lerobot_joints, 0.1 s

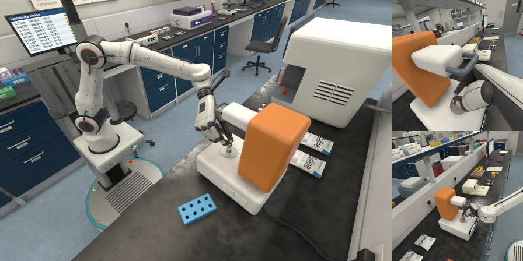R joints -40 19 92 -82 79 135, 698 263 185, 68 15 -72, 20 -98 -1, 0, tips 19 60 176, 23 87 178, 9 63 94, -15 59 84, -31 58 76. Torso joints 432. Camera 921 -194 703, -48 55 -68, 77 64 -2
{"j1.pos": -39.9, "j2.pos": 18.5, "j3.pos": 91.7, "j4.pos": -81.6, "j5.pos": 79.0, "j6.pos": 135.5, "grip.pos": 0, "thumb_x.pos": 19.1, "thumb_y.pos": 60.0, "thumb_z.pos": 176.3, "index_x.pos": 22.7, "index_y.pos": 87.1, "index_z.pos": 177.9, "middle_x.pos": 9.4, "middle_y.pos": 63.0, "middle_z.pos": 94.0, "ring_x.pos": -14.6, "ring_y.pos": 59.4, "ring_z.pos": 83.8, "little_x.pos": -30.6, "little_y.pos": 57.8, "little_z.pos": 76.1, "t1.pos": 432.3}

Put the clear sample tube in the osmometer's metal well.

{"j1.pos": -40.0, "j2.pos": 18.7, "j3.pos": 92.0, "j4.pos": -81.6, "j5.pos": 78.8, "j6.pos": 136.0, "grip.pos": 0, "thumb_x.pos": 20.7, "thumb_y.pos": 64.9, "thumb_z.pos": 174.5, "index_x.pos": 23.3, "index_y.pos": 83.0, "index_z.pos": 176.9, "middle_x.pos": 9.4, "middle_y.pos": 62.9, "middle_z.pos": 94.1, "ring_x.pos": -14.9, "ring_y.pos": 59.8, "ring_z.pos": 83.5, "little_x.pos": -29.9, "little_y.pos": 57.7, "little_z.pos": 76.0, "t1.pos": 432.3}
